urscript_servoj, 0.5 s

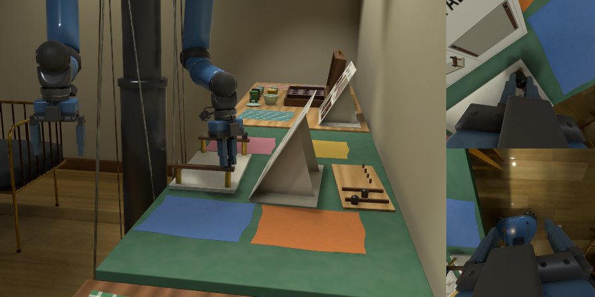R joints -9 16 89 0 -105 9, 526 -142 992, 0 0 -100, 0 -100 0, 94. L joints 15 -25 114 -3 -81 17, 291 283 895, 11 7 -99, 53 -85 -1, 21. Torso joints 842. Base. Camera 1809 190 1338, -97 5 -26, 5 100 2
servoj([-0.1640, 0.2836, 1.5506, -0.0001, -1.8344, 0.1641]) # right
rq_move(0) # right
servoj([0.2633, -0.4433, 1.9855, -0.0445, -1.4191, 0.2990]) # left
rq_move(198) # left
set_torso([0.842])
set_base([0.000, 0.000, 0.0000])

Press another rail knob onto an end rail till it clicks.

servoj([-0.1628, 0.2831, 1.5499, 0.0004, -1.8333, 0.1630]) # right
servoj([0.2626, -0.4434, 1.9943, -0.0410, -1.4296, 0.2991]) # left
rq_move(254) # left
set_base([0.000, 0.000, 0.0001])
